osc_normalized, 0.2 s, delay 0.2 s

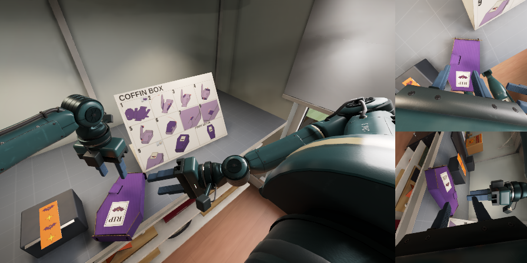R 375 -145 975, 62 72 -30, 19 24 95, 50. L 496 -66 969, 1 -1 -100, -74 -67 0, 50. Base. Head -39 38. Camera 96 -54 1366, 61 -50 -61, -63 -78 0

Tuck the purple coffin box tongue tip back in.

done
